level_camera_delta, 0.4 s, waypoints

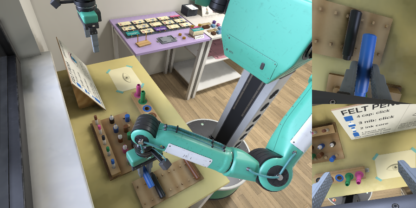R -219 389 687, 0 100 0, -46 0 89, 110. L 11 655 292, 3 99 -14, -86 -5 -51, 22. Base. Camera 733, 6 72 69, 100 -8 0

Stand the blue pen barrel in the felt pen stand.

R500500500 L504481581537486533478 B500500500
